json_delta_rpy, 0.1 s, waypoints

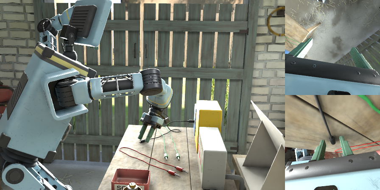R 436 -183 20, -51 -17 -84, 32 -95 0, 40. L 328 322 432, 0 0 -100, 0 100 0, 110. Base. Camera -170 -1540 588, 39 89 -23, 92 -40 1

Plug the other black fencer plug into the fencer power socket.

{"right": {"position": {"x": -0.6, "y": 0.0, "z": -4.2}, "grip": 0.00}, "left": {"position": {"x": -0.1, "y": -0.1, "z": 0.1}}, "base": {"forward": -0.3, "left": -0.3, "turn_left": 0.0}}
